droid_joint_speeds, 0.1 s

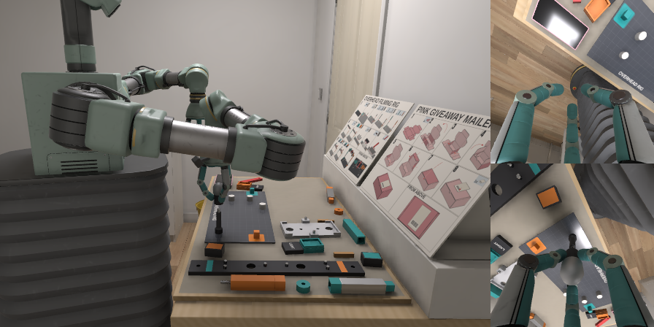R joints 79 17 -78 127 -141 130 139, 339 -26 130, 1 0 -100, -22 97 0, 21, tips 0 -18 146, 16 9 146, -16 9 146. L joints 115 74 -105 128 -117 114 -28, 354 360 202, 0 0 -100, 72 -69 0, 32, tips 0 24 147, 21 -12 146, -21 -12 147. Torso joints 427. Base. Camera 140 -899 455, 29 92 -25, 95 -30 1

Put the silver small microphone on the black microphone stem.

[-0.06, 0.01, -0.05, -0.01, -0.06, -0.04, 0.01, 0.96, 0.000, 0.000, 0.000, 0.000, 0.000, 0.000, 0.000, 0.000, 0.000, 0.00, 0.00, 0.00, 0.00, 0.00, 0.00, 0.00, 0.77, 0.000, 0.000, 0.000, 0.000, 0.000, 0.000, 0.000, 0.000, 0.000, 0.000, 0.000, 0.000, 0.00]
